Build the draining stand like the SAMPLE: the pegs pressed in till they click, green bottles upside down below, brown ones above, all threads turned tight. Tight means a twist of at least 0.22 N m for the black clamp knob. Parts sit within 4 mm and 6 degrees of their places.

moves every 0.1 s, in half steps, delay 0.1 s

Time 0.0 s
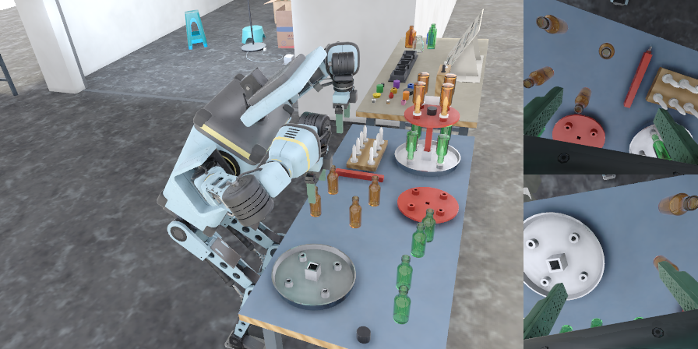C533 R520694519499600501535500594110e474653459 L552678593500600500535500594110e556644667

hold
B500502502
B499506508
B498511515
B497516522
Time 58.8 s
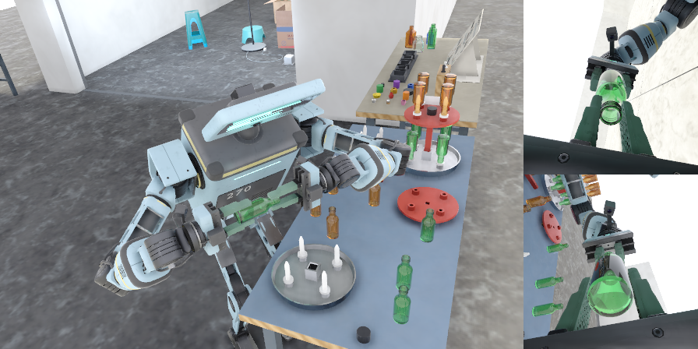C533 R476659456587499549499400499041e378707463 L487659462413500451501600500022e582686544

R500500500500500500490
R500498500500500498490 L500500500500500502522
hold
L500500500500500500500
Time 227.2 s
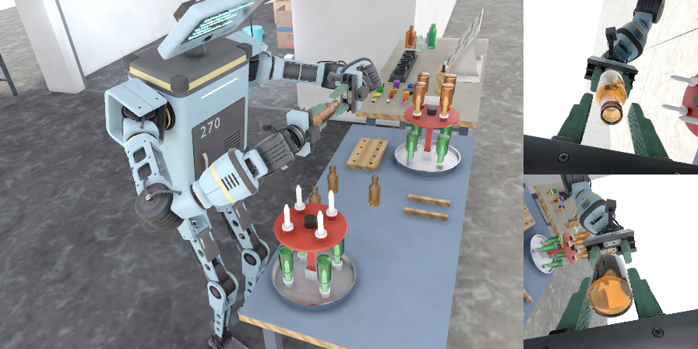C533 R526629513561500579500400500040e421655462 L534628524440500420500600500044e552652639

R497498497 L503500505500500500506
R486500482497500503500e484486490 L516502529502500499500
R475502467490500506500e473476483 L526502556508500494500
R474504463481500512500e475462484 L511504573517500488500
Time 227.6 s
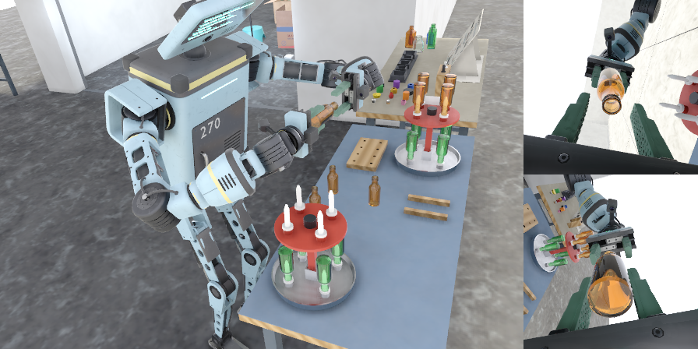C533 R523629508561504579502400504040e418652460 L537628530440503420502600503050e552651645

R477508468473500518500e481448483 L491508580527502482500
R481508467470500521500e491440487 L484514581530502477500
R488512464470500523500 L492528576532500477500
R497506462468500521500 L517534572530500477500
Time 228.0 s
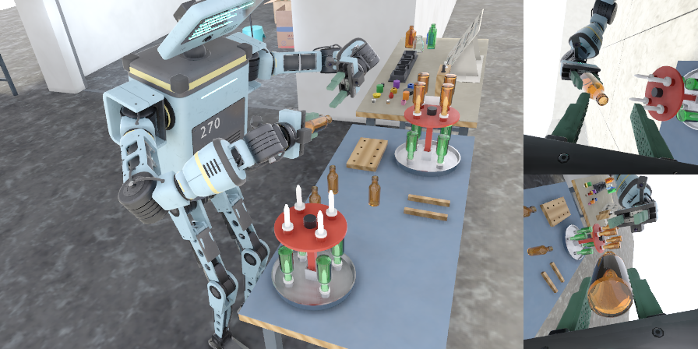C533 R519631502558527577516404522040e415644458 L535631546442526423516597521050e552643657

R503512462468498521500 L546548571530500479500
R506510458468498523500 L565554571532500477500
R504506458468500523500 L571554571532500477500
R502506459468500521500 L571556565530500477500e496482516
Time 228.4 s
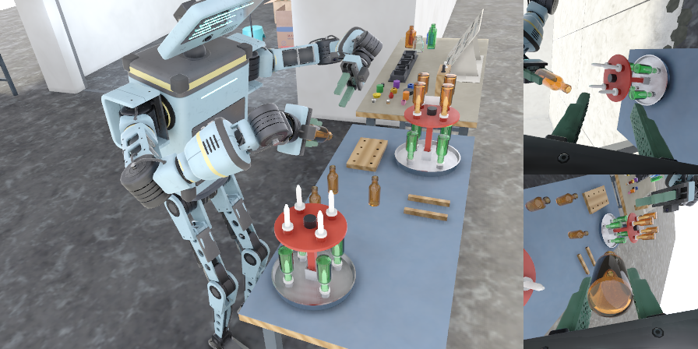C533 R520633493551554567530416545040e419632458 L545641561449553432531585543050e549637667

R502506457470500521500 L568564560532500477500e498484510
R502506457470500521500 L559574543532500477500
R502504459468498521500 L548584522530500477500
R502512459468498521500 L538600503530500477500
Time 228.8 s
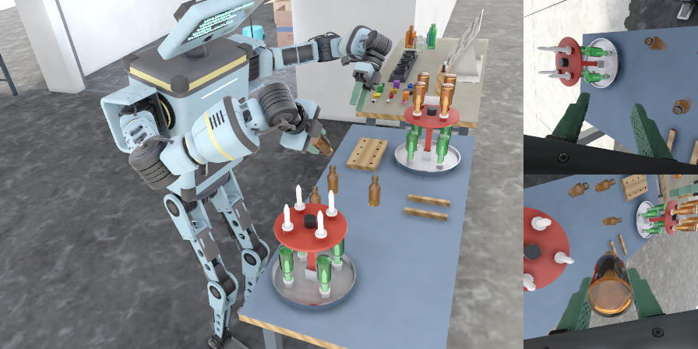C533 R520634484540576552542435563040e426622461 L559656573460575447544566561050e549634669

R501514461470500521500 L533608492530500477500
R500520465470500521500e529464524 L528608486530500477500
R499528469468498521500 L528608486530498477500
R498532473468498523500 L528608488530498477500
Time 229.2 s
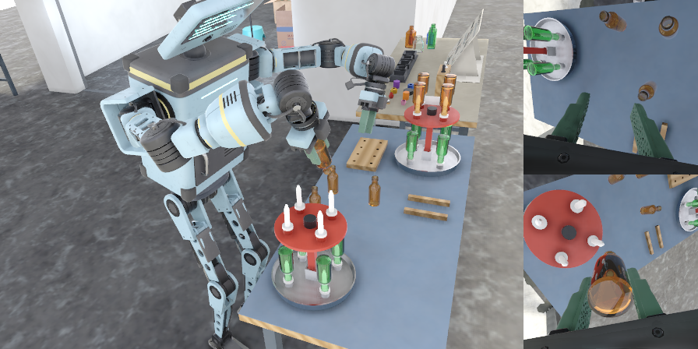C533 R520638475525591533551459576040e434614466 L567680571475591467553542574050e551638661

R498538475470498523500 L528608488530498477500e511518445
R497534479472498522500 L528602488530500479500e510516443
R496530483472500520500 L525592492528500480500
R497524489475500517500 L518580494523498481500
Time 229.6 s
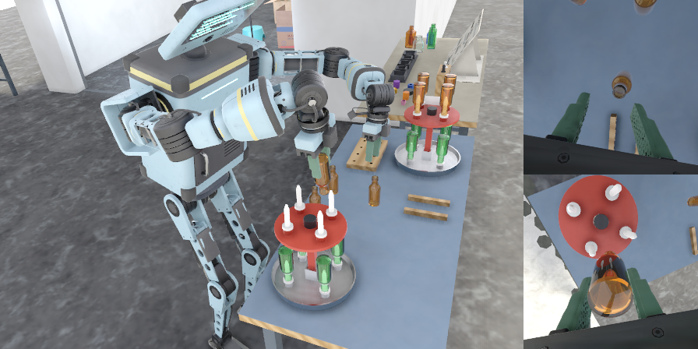C533 R519647470506599509554489583040e442611471 L574705569492599492558511581050e554643646

R498520493483498512500 L513564497518498484500
R499514496490498508500 L506536499511500490500
L502510499
hold
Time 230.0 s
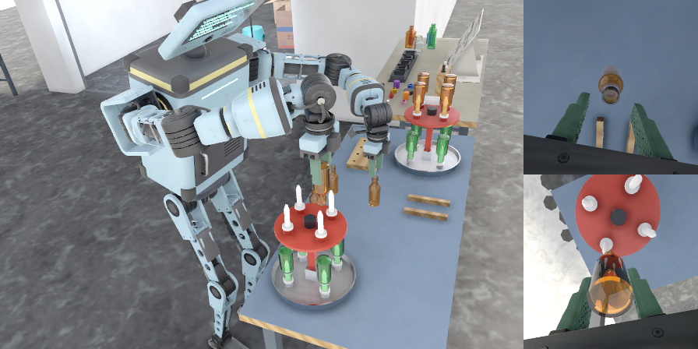C533 R519650468500600500554500584040e444611473 L575714568500600500558500582050e553646641

hold
R495512497
R489526493502500499500
R490534491
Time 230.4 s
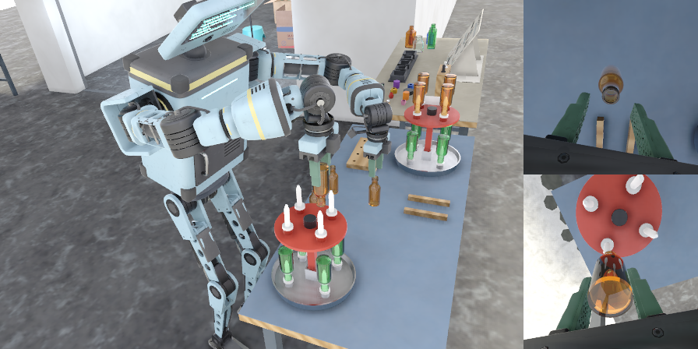C533 R518652468500600500554500584040e443611472 L575714568500600500558500582050e553646641

R493536494e486512488
R497542497
R500550500 L500504502
R500566500 L498528501
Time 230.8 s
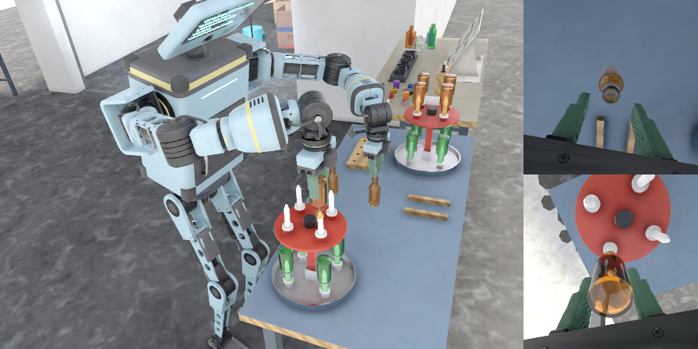C533 R517661467500600501554499584040e441615470 L575714568500600500558500582050e553646641

R500568500 L498548501
R500548500 L498550501
R500520500 L500536500
R500506500 L500520500
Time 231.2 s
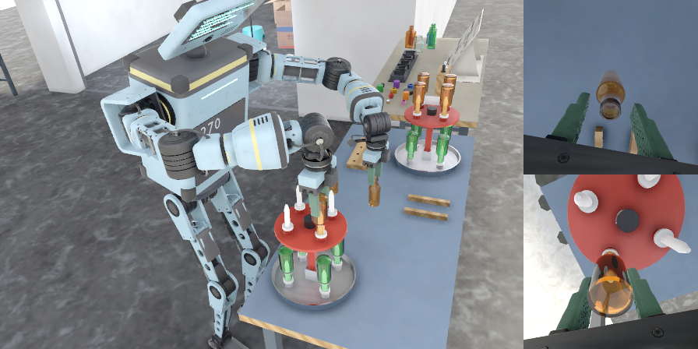C533 R517672467501600501554499584040e440622468 L575724569500600500558500582050e553650639

hold
hold
R500504500500500500520 L500500498500500500460
R500504502 L500498500500500500460
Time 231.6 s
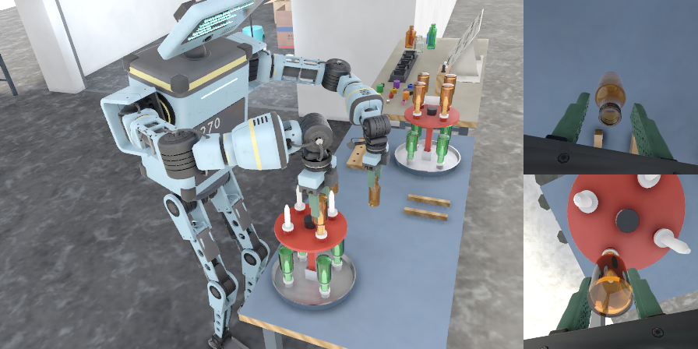C533 R517672467501600500554499584043e440622468 L575725569500600500558500582048e552651639

L500498500500500500460
hold
R500494500 L500494500
R500470500 L500468500
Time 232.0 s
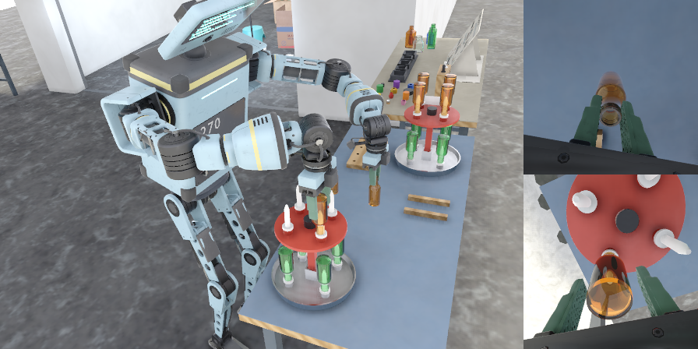C533 R517673467501600500554499584060e440622468 L575725569500600500558500582023e552651639

R500442500502500499506e501468506 L500438500498500501500
R501434504510502492500 L493414502490500508500
R502442507518502486500 L484406508480500516500
R502450507525502481500 L471404516475500519500
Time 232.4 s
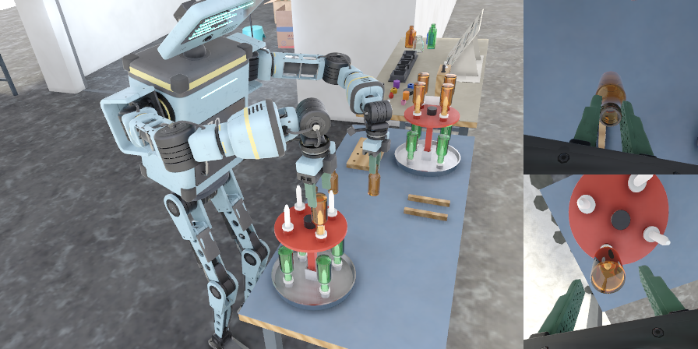C533 R517660468506600507554490583066e438617468 L573708569494600492557510581023e553644646

R504452509529500480500 L464404522472502522500
R503456513529500480500 L459406525472502522500
R503456515530502479500 L456406528470500521500
R500454516530502479500 L456406530470500523500
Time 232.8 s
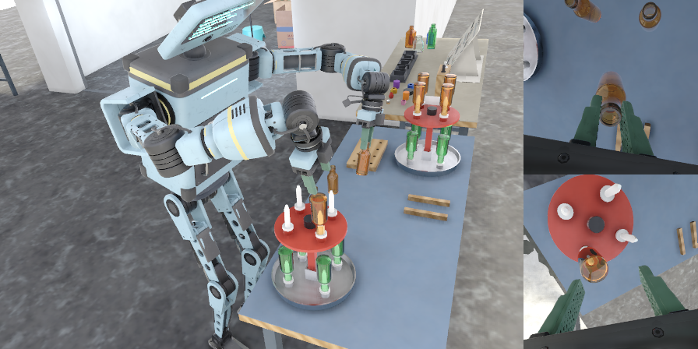C533 R518651470520595526552467579066e434618465 L566690574481595474555532577023e552641659

R500454516530502479500 L453406532470502523500e477478570
R500454516528502478500e472506487 L454410528472502522500e477478562
R500454516530500479500 L452414519472500522500
R497458520530500479500 L447428499470500523500
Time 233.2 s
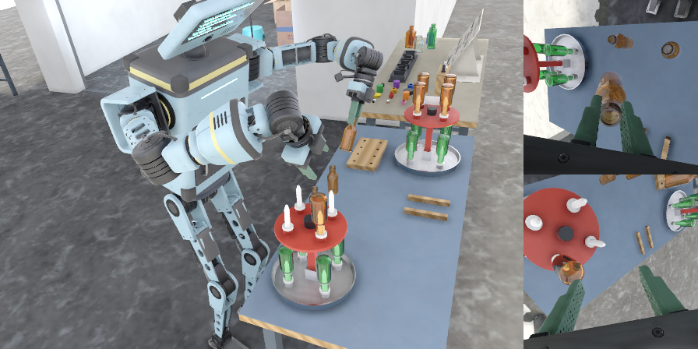C533 R518640474535582546546443568066e428620462 L555669580466582454548557567023e546636674

R496468524529502480500 L444446478470502523500
R493472529530500479500 L442460451470502521500
R490480534530500479500 L445468429472500522500
R487490538529500480500 L457464415472500524500
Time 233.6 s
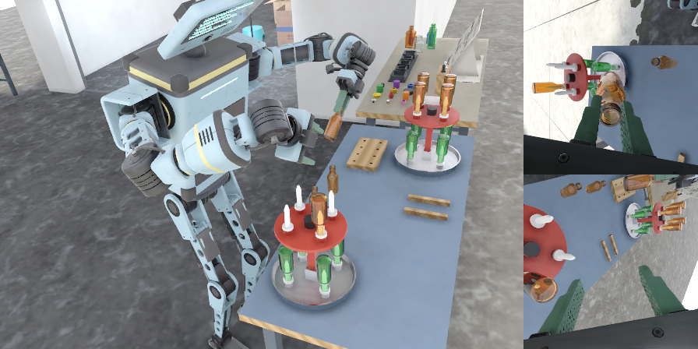C533 R517633479547563562535422552066e422625459 L543658573453563438537578551023e544637679

R486492542530500479500 L470452410470500521500e523516450
R485492544532500479500 L481446409470500521500e524516442
R485492544531500481500e461542492 L487442408470500521500e522520433
R490492543530500479500 L490440407470500521500
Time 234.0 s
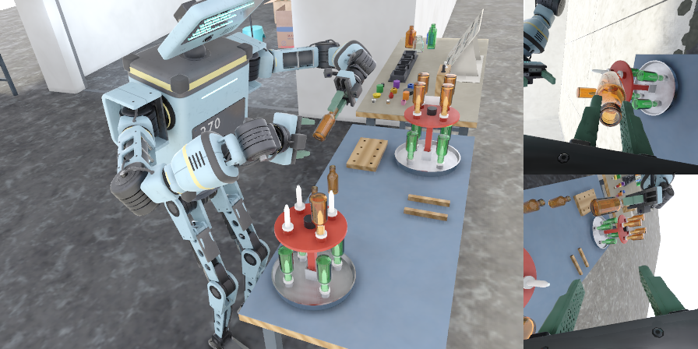C533 R514631489555539573522408532066e413636456 L537648553444540427523592532023e549641668

R496488540530500479500 L491438409470500521500
R506494536529500480500 L492444414472500522500
R513492532527500482500 L493446420472498520500
R514492526522500485500 L492452430477498517500
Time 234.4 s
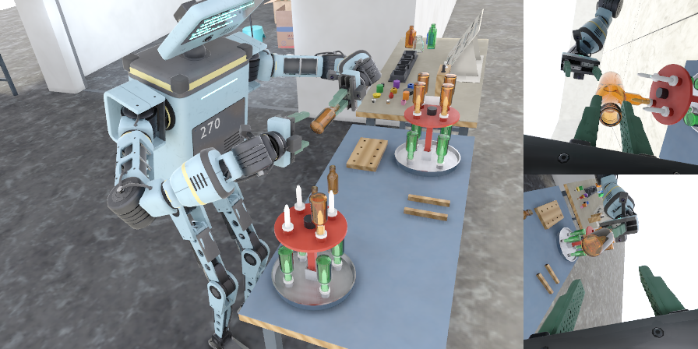C533 R514629497560513579507401511066e408646456 L535635534440514421508599511023e552647651

R513494522517500488500e517546514 L494462447483500512500
R507498512510500492500 L497480470490500508500
hold
hold
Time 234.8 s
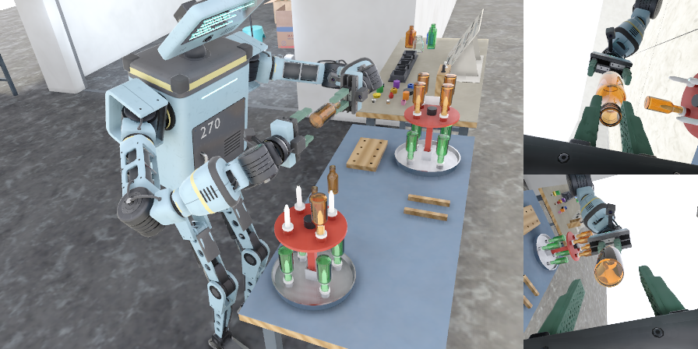C533 R516628501561500580500400500066e411654459 L534629524439500420500600500023e552651640

hold
R525504523502500500500
R551506545502500499500 L500500500
R554504556 L502500500498500500500
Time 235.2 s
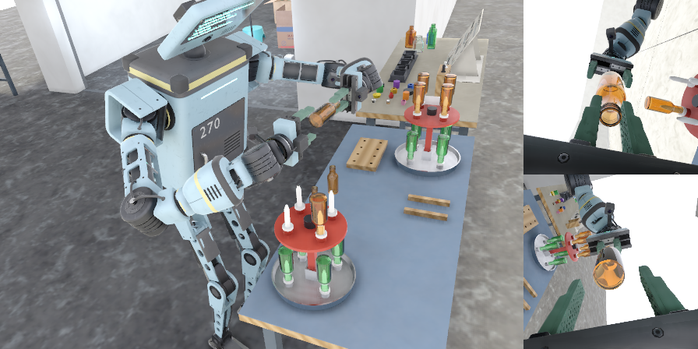C533 R519629504560499580500400499066e413655460 L533628524440500420500600501023e552651640

R541502549
R520500528500502500500
R504500507
R498500500
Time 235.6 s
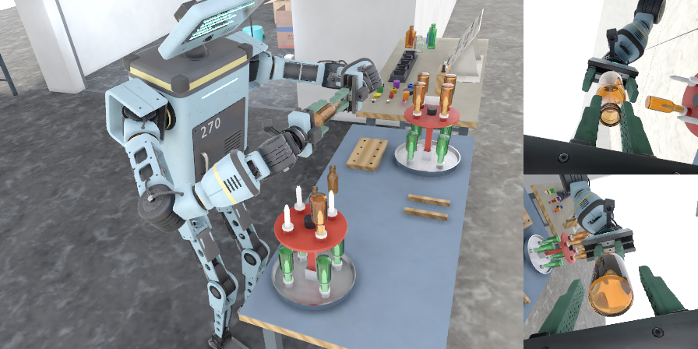C533 R527629513561499579499400499066e422656462 L534628524440500420500600500023e552652640

R500500500500500500460
R500500500500500500460
R500500500500500500460
R500500500500500500460
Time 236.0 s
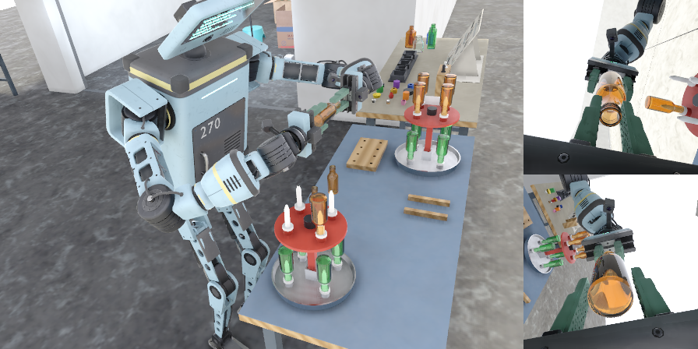C533 R527629513561499579499400499043e422656462 L534629524440500420500600500023e552652640

R500500500500500500490
R500500500500500500490
R500500500502500500490 L500498500500500502521
hold
hold
